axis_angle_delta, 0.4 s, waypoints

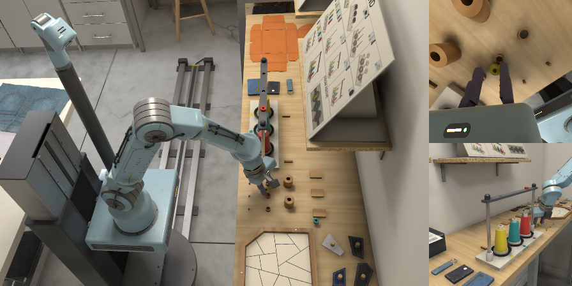R 528 34 26, 30 -20 -93, -57 -82 0, 29. Base. Camera 538 -698 1169, -13 63 -77, 99 9 -10

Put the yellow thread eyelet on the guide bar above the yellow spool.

position: 0.0 0.0 0.0; gripper: 0.0
base: 0.0 0.0 0.0
